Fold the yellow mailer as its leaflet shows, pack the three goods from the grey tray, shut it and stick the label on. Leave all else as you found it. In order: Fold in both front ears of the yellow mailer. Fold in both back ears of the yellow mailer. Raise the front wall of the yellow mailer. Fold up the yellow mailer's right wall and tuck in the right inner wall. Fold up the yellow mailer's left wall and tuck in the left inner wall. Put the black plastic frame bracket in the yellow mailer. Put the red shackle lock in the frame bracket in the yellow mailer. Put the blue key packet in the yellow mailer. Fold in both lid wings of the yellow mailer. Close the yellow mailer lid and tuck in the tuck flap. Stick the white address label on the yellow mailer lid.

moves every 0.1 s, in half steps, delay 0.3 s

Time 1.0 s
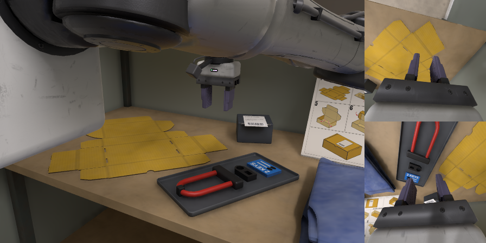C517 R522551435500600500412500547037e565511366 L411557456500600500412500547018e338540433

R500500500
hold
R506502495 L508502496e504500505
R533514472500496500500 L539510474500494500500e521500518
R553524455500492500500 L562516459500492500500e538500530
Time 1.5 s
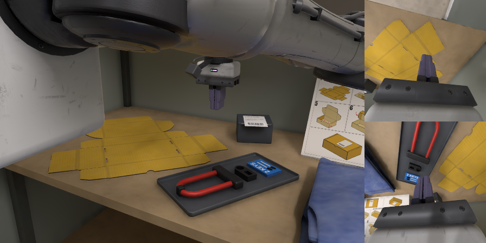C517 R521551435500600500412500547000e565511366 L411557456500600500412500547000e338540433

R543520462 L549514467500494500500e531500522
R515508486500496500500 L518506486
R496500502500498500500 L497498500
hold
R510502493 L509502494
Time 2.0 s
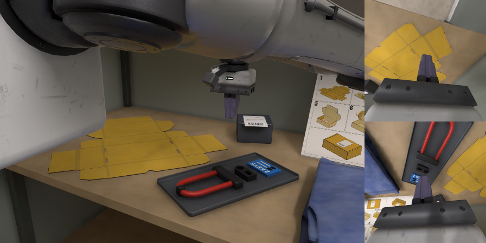C517 R530555428500600500410500544000e570512358 L421560449500600500410499543000e344540437

R534514470500496500500 L540512472498494499500e529502518
R551524453500492500500 L562516459498490499500e546500531
R542518463500492500500 L548512468e538500523
hold
R496502502
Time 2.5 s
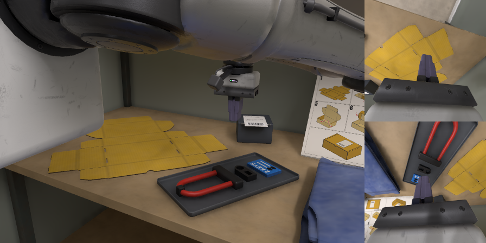C517 R535557424500600500409500541000e574513352 L427562445500600500408500540000e349540441

hold
hold
hold
R501498498 L503500500
hold
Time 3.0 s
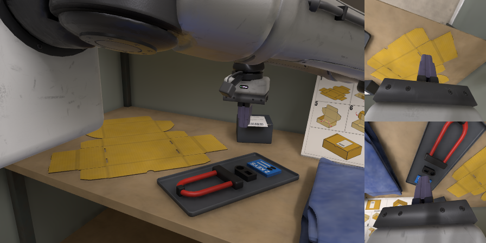C517 R537558422500600500408500539000e574513349 L429562444500600500408500539000e351541442

R503500500
hold
hold
R504502495 L505502496
R529512474500496500500 L535510476500496500500e533500516
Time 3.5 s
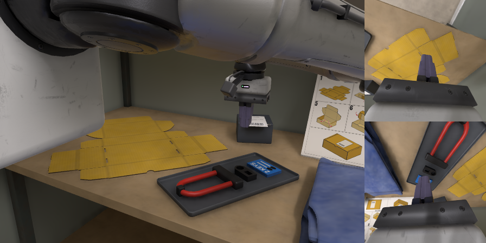C517 R537558422500600500408500539000e575513349 L430562444500600500408500539000e352541442

R553524455500492500500 L562516459500492500500e559498528
R546520461 L552512466500492500500e548498523
R517508483 L521506485e520498510
R497500500500498500500
hold
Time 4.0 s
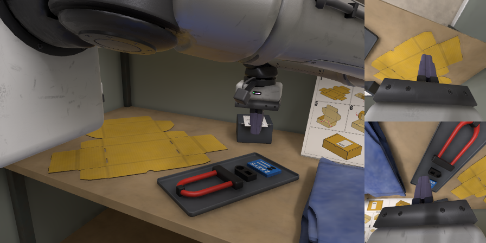C517 R545561415500600500407500536000e578513341 L439565438500600500407500536000e360541446

hold
R532514474500496500500 L538510476501496498500e537498514
R551526453500492500500 L563516457500492500500e570496526
R546520457 L554512463500494500500e559496521
L522504484e522498507
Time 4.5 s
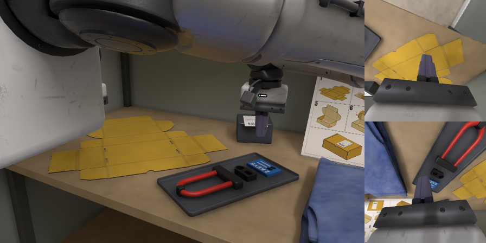C517 R545562415500600500406500535000e578513340 L439565437500600500406500535000e360541446

R496502502 Le502498501
hold
hold
hold
R531512475500494500500 L535510476500494500500e541496512
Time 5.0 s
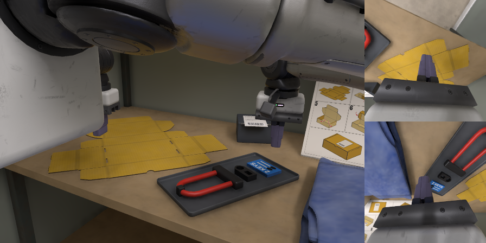C517 R552565409500600500405500532000e580513332 L447567432500600500405500531000e370540450

R555526451500490500500 L566518457500490500500e581488522
R568528441500488500500 L578518448500488500500e589480523
R553520455500488500500 L560514459500488500500e569488514
R524514478 L527508483e539496504
L506502495
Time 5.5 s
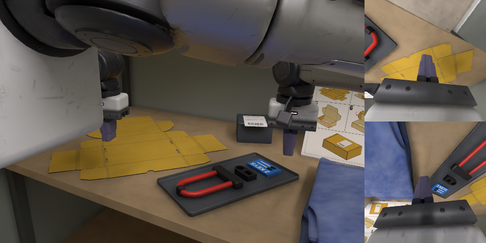C517 R560568402500600500404500527000e581512326 L456569426500600500404500527000e378539452

hold
R500500500 L500500500
hold
hold
R497500500 L499500502
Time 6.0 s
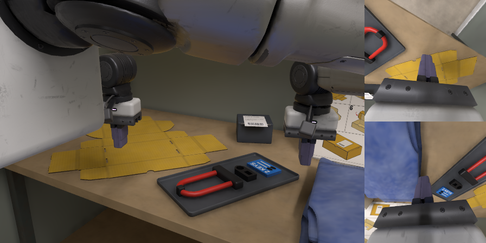C517 R565571398500600500403500523000e582512319 L462571422500600500403500523000e388537454

R496500502 L498500503
hold
hold
hold
hold
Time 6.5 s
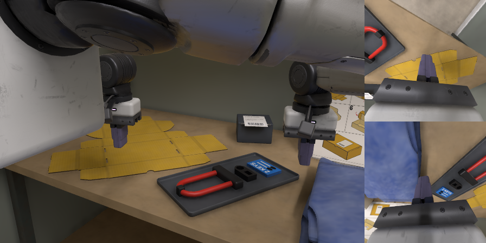C517 R564571398500600500403500523000e582512319 L462571423500600500403500523000e388537454

B501500505
B504500516
B508500531
B512500545
B515500557
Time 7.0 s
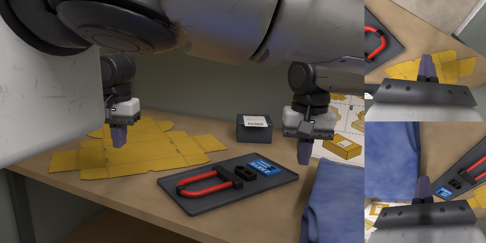C517 R563571401500600500402500521000e583512323 L460571423500600500402500521000e385537453

R499500502 B517499566
B519498573
B519497576
B519496576
L498500499 B518495573
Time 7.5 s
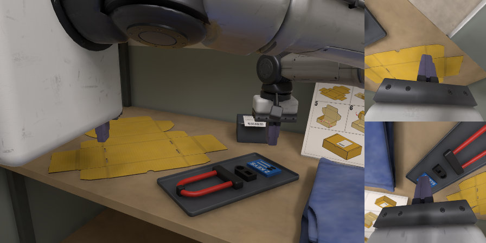C517 R552571429500600500400500503000e586512351 L447571432500600500400500503000e370537449

B516495567
B514495557
B511495545
B507496531
B503498516
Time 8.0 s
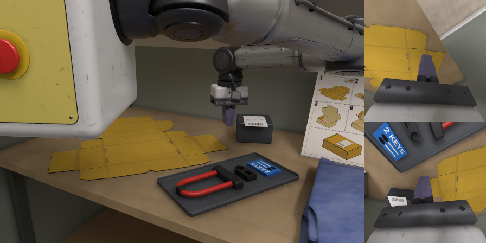C517 R530571464500600500403500477000e582512398 L428571440500600500403500477000e349537436

hold
hold
hold
hold
hold
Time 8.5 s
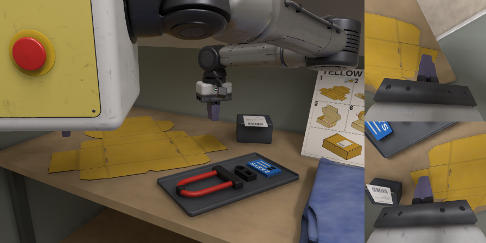C517 R523571473500600500405500470000e579512414 L422571440500600500405500470000e342537429

R500506500 L500506500
R500532500 L500532500
R502564501 L502564501
R501594498 L502592501
R503606500 L503606500
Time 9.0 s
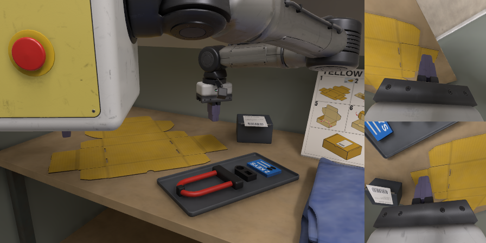C517 R523572473500600500405500470000e579512414 L422572441500600500405500470000e342537429

R503600500 L501600498
R500584500 L500584500501500498500
R500562500 L500562500e502516487
R500542500 L499542502
R502520501 L500520503
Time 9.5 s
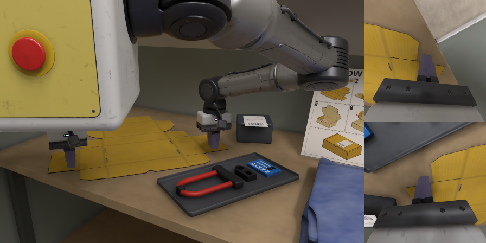C517 R523596473500600500405500470000e575522415 L423596441500600500405499470000e343546423

L502508501
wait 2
R490504497e495500506 L514506505
R479502495e494500508 L524502508
R478502493 L524500508
R489498495 L515498503
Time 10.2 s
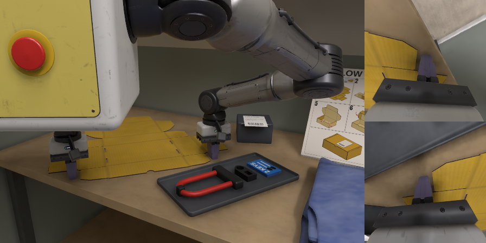C517 R523602473500600500405500470000e573526415 L423602441500600500405500470000e344548421

R494490495 L509490501
R492480497 L509480501
R488470499 L512470504
R484466498 L514464505
R481464496 L518460506
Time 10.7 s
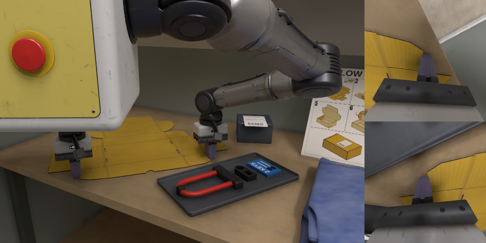C517 R521602472501600500405501470000e572525416 L425602442499600500405499470000e346549422

R482468494 L518464506
R498484499 L498484499
R519508504 L478508493
R524536505 L474536491
R515552503 L485552494
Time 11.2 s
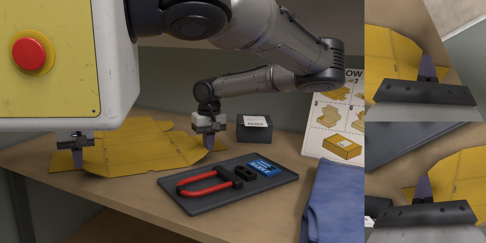C517 R519593471501600500405501470000e573522416 L427593442499600500405499470000e348547425

R506538502 L497538498
R502514501
L500500503
hold
hold
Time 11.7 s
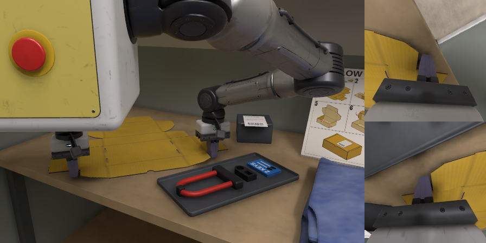C517 R523601472500600500405500470000e573525415 L424601441500600500405500470000e345549421

hold
hold
R502498501 L501500498
hold
hold
hold
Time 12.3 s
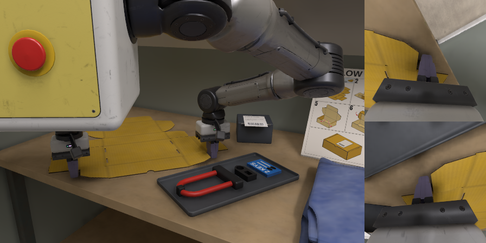C517 R522601472500600500405500470000e573525415 L424601441500600500405500470000e345549421

hold
L502500501
Le505524479
Le510544460
Le514550451
Le517548453
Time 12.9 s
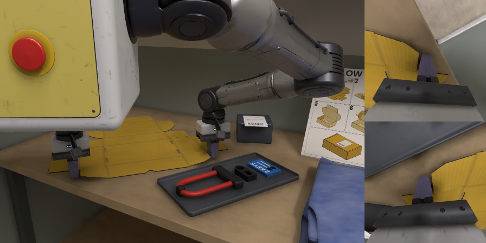C517 R523601473500600500405500470000e573525415 L424601442500600500405500470000e345551420

Le520546453
Le518536461
hold
L500500500
hold
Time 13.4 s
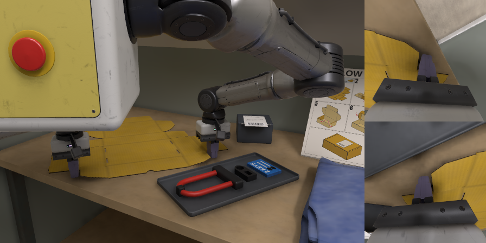C517 R523601472500600500405500470000e573525415 L424601441500600500405500470000e350562408

hold
hold
R492498497499500502500 L509500501501500498500
R485498494 L516502505501500496500
R488498493499500504500 L515502503501500496500
